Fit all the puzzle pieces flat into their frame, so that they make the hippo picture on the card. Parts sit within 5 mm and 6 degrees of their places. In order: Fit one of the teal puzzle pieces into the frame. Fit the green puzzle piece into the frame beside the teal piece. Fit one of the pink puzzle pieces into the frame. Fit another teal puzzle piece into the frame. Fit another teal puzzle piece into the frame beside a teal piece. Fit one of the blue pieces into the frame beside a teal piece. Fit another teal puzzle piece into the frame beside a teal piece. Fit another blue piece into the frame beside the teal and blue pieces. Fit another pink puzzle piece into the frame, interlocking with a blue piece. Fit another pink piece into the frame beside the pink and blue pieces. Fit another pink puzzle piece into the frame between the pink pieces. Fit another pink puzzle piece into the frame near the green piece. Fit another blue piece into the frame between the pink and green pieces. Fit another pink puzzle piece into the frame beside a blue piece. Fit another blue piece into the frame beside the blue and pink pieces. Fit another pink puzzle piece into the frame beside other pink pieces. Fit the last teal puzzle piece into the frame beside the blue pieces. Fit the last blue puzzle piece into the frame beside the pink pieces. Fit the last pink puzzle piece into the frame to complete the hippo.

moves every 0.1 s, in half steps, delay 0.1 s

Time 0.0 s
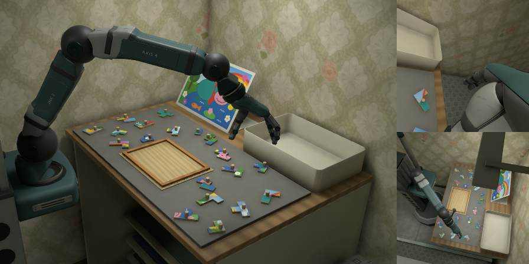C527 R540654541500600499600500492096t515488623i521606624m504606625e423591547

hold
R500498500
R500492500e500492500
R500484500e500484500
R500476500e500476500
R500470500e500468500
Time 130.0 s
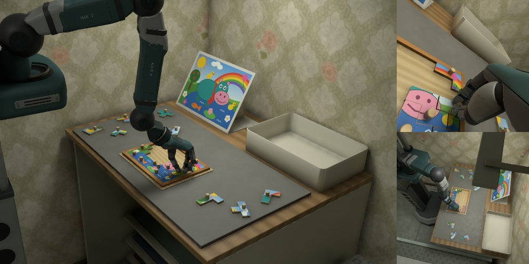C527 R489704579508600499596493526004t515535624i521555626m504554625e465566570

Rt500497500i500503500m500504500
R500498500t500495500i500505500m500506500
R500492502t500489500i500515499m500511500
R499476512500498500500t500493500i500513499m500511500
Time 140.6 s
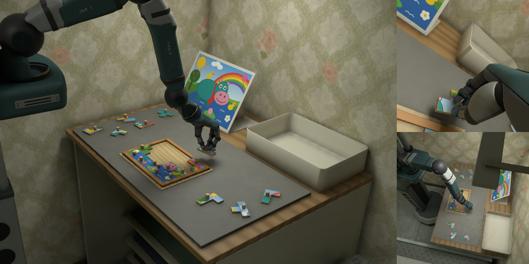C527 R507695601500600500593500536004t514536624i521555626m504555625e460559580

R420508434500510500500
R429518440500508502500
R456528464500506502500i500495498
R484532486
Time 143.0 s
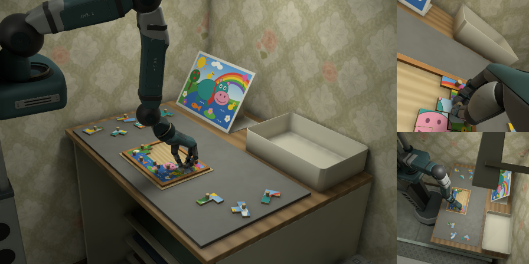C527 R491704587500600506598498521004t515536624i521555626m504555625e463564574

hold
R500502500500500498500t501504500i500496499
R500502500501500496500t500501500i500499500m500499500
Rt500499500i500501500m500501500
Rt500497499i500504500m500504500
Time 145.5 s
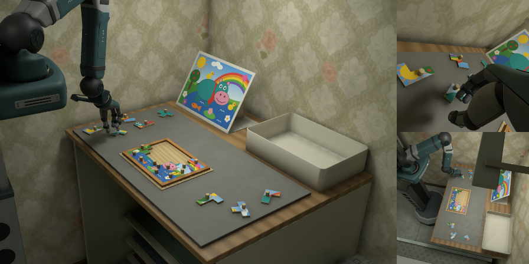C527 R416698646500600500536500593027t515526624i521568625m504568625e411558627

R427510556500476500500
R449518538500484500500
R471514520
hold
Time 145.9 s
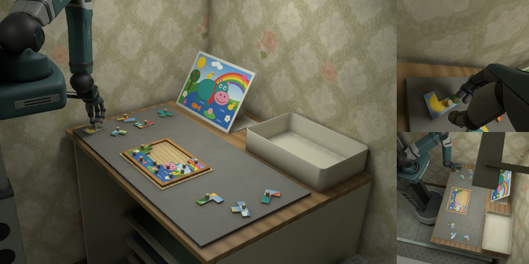C527 R404700656500600500521500598027t515526624i521568625m504568625e402559630

hold
R498500500500500500500
Rt500505500i500496500m500495500
R502504502
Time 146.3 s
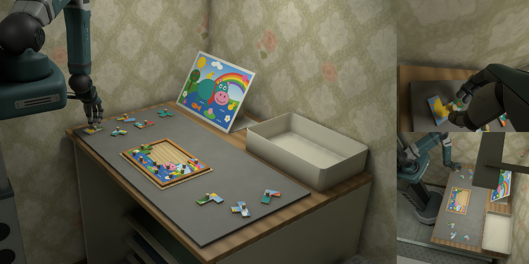C527 R402701657500600500520500598026t515526624i521568625m504568625e401560630

R503510503t500505500i500496500
R502516500t500504500i500496500m500495500
R500518498t500504500i500496500m500495500
R500514500t500504500i500496500m500495500
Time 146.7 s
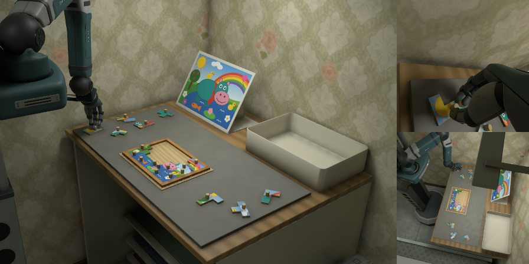C527 R403704657500600500520500598015t515532624i521562625m504562625e401562631

R500510500t500504500i500495500m500495500
Rt500504500i500495500m500495500
Rt500505500i500495500m500495500
Rt500500499i500500499m500495500
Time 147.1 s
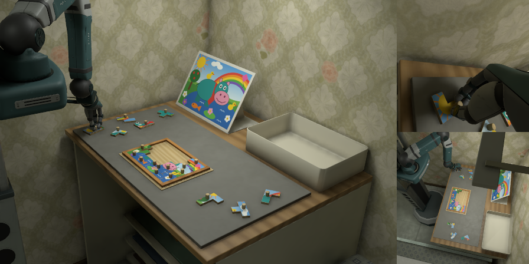C527 R403705657500600500520500598006t515536625i521558626m504556625e401565632

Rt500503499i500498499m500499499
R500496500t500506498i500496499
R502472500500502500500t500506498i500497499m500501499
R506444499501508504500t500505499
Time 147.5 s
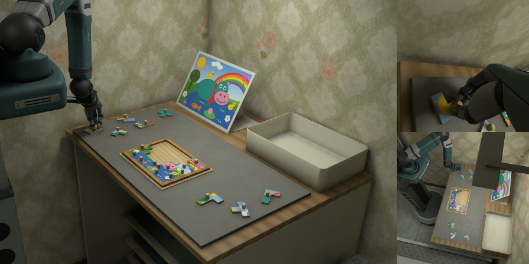C527 R403703658500600500521500598004t515537624i522557626m504555625e401562631

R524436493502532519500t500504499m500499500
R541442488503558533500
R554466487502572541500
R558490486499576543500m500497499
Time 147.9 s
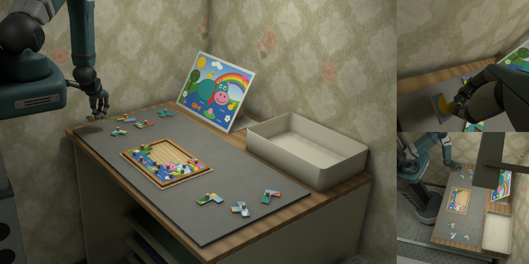C527 R408692656483598504549505587004t515537624i521557625m504556626e405552626

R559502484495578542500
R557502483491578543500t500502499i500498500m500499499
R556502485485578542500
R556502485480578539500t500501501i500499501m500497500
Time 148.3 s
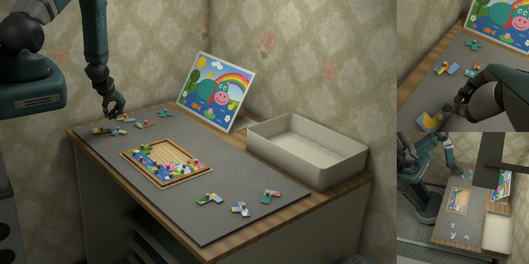C527 R419691654458589518584531544000t515541623i521554624m504553625e414549622

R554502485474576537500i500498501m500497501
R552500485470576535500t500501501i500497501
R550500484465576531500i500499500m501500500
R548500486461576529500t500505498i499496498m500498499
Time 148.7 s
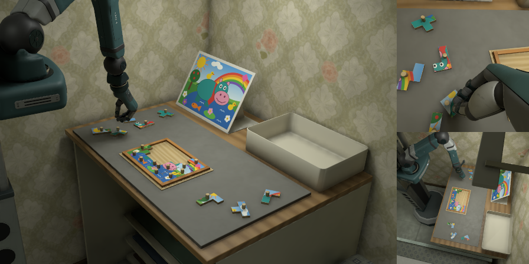C527 R429691651449581529581557484000t515541624i521553626m504551625e420548618

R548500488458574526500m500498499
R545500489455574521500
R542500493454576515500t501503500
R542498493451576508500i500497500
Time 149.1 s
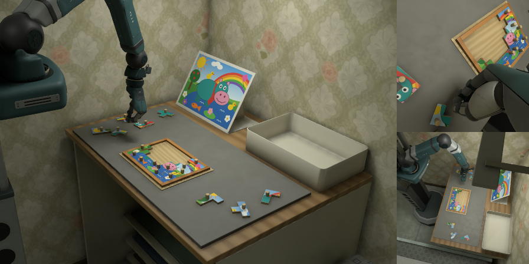C527 R440691648452582532544554428000t515542624i521552625m504550625e427552616

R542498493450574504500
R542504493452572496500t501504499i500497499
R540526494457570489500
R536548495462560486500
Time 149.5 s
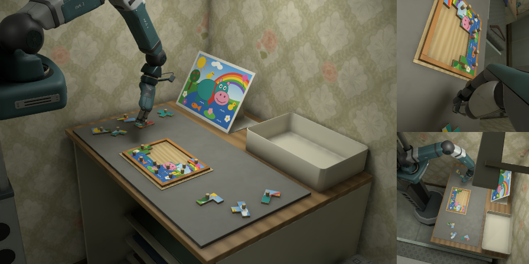C527 R450692646469592523493522403000t515542625i521552626m504550625e433564618

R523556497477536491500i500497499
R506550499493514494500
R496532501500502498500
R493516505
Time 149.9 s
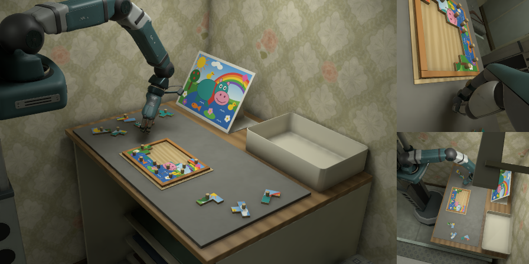C527 R455703645479597516472509405000t515542624i521552625m504550625e436580619

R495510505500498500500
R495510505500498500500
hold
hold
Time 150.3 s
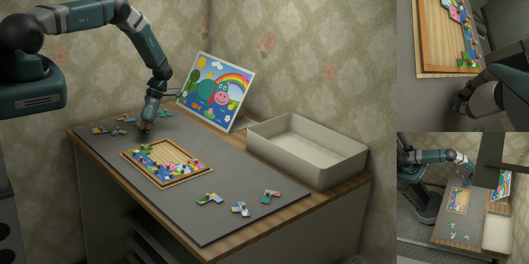C527 R453706646479597515473509404000t515542624i521552625m504550625e435584620

hold
R498472500504496501500t500502499i500498499m500501500
R494448501507488504500t500495500i500505500m500508501
R479454502522464511500t500487500i500514501m500516502
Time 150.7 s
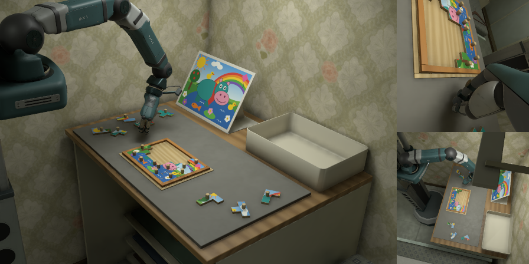C527 R453701646478596517476511404000t515542624i521552625m504550625e435581620

R467474503538438514500t500484500i500514500m500513500
R460488506547426512500t500488500i500511500m500511500
R460498506548424504500m500505499
R462500506550424496500
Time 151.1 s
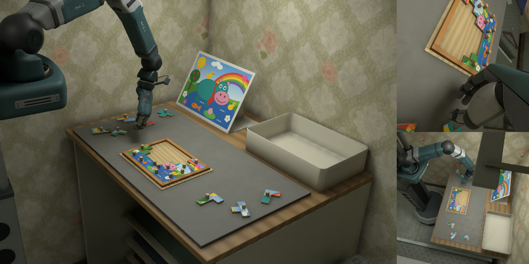C527 R444696648457585530525543413025t515527624i521567625m504566626e430562618

R462500506549424490500
R462500506546424483500
R464500507544424477500
R463500509543426472500
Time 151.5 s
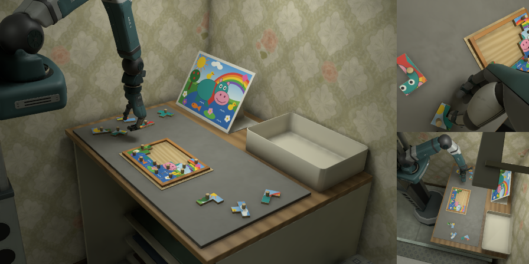C527 R435696650448580531570560461026t515526624i521568626m504567625e426553618

R461498510538426467500
R459498510532424464500
R457498511529422461500
R454498513523422460500
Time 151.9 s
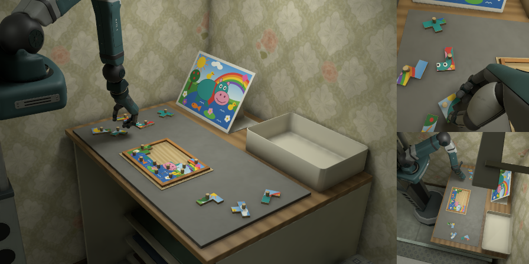C527 R428696651453585524588545515026t515526624i521568626m504567625e422552619

R452498512517424459500
R450500514511422457500
R448500514505422456500
R448504514501422457500
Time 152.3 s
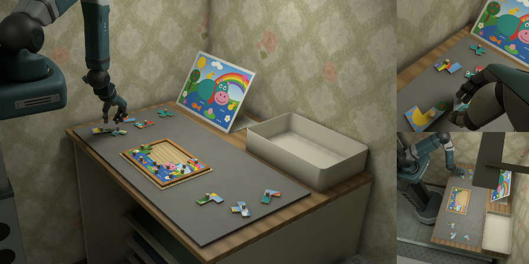C527 R419696653472595510571514569026t515526624i521568626m504567625e416554623

R450510514498426459500
R459520510496442469500
R470528506496462479500
R483520505498480489500
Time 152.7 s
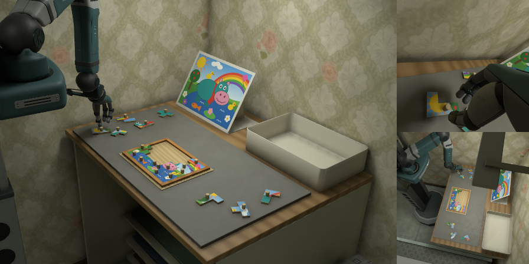C527 R411699655497600500532500595026t515526624i521568626m504567625e408557628

hold
R498500500
hold
Rt500506500i500494500m500495500
R500506502
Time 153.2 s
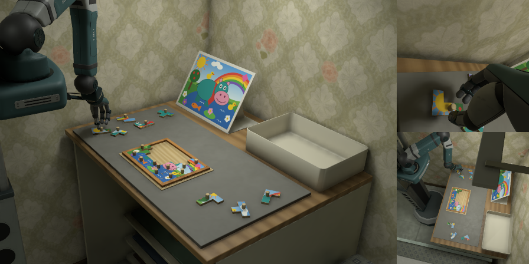C527 R409701655500600500527500596026t515526624i521568626m504567625e406560629

R500510502i500494500m500495500
R500514502t500505500i500494500m500495500
R500518502t500504500i500494500m500495500
R500516500t500504500i500494500m500495500
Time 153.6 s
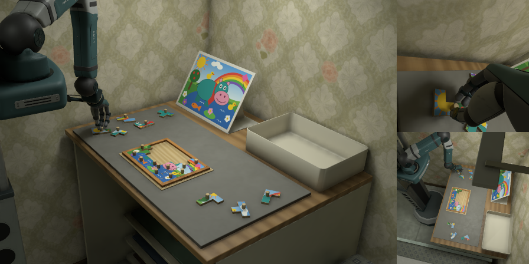C527 R409704656500600500527500596010t515534624i521559626m504560625e406563630

R500510500t500504500i500494500m500495500
R500504500t500505500i500493500m500495500
Rt500500499i500496500m500495500
Rt500504498i499497498m500499499
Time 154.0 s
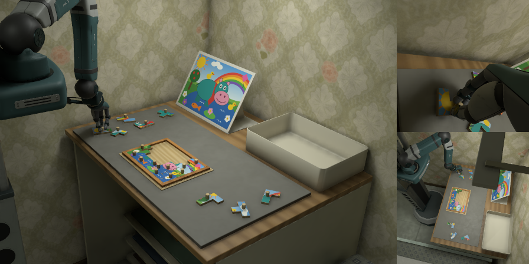C527 R409705656500600500527500596004t515536625i522554627m504556626e406564630

Rt500505498i499497498
R500494500t500508498i499497498m501499498
R500470500i500497499m501498499
R506444499501506504500t501506499
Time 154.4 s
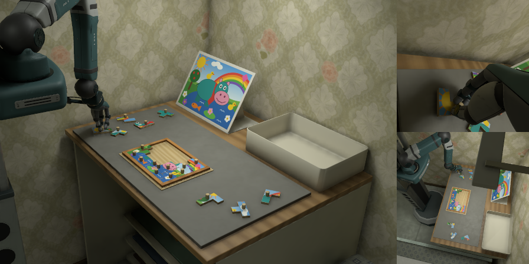C527 R409704656500600500527500596003t515537624i521553625m504556625e406564630

R526436493502534519500
R545444491505560534500
R557468490505574542500
R560490488501580543500
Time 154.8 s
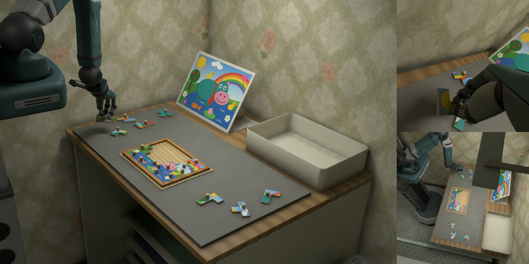C527 R415692655483598506555505583003t515537624i522553626m504557626e410552625

R560500488497580544500
R560502488493580543500
R558502488487578542500
R558502488481578541500
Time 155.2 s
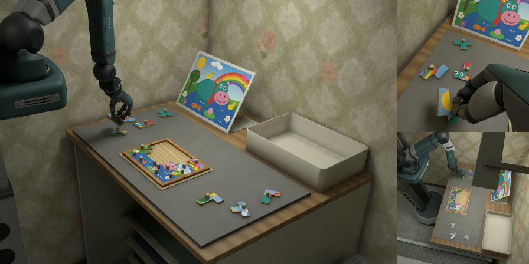C527 R426691653459589521587532537003t515537624i522553626m504557626e418549620

R558502488475578540500
R556500487470578537500
R552500488464578535500
R549500490461576531500
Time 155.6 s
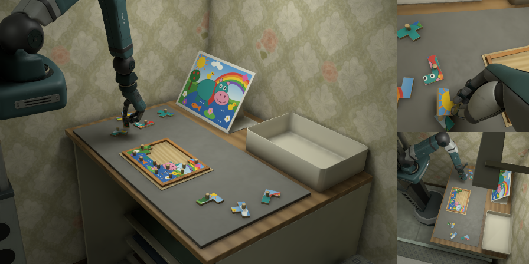C527 R437691651450580532578558475003t515537624i522553626m504557626e425548616

R549500492458576526500
R546504493455574521500
R544518495454572517500
R539534498457566509500
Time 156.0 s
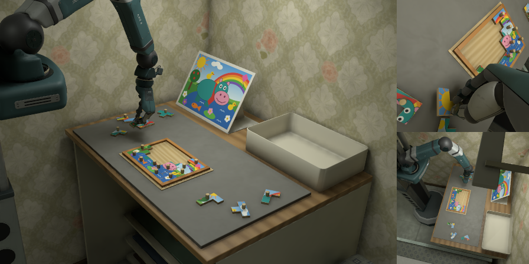C527 R448692649455582534536552422003t515537624i522553626m504557626e431555615

R523546499472542504500
R506546501487516501500
R495532505498502500500
R490518508
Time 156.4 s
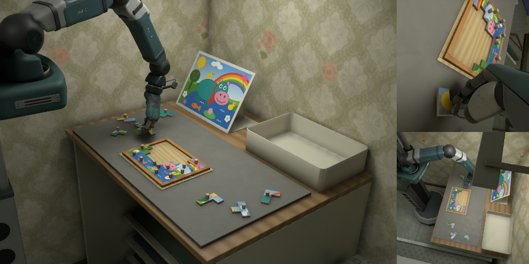C527 R453701649460587529512537408003t515537624i522553626m504557626e435571618

R488512508502496498500
R491510506500496500500
R493510505
R495508505500498500500m500495498
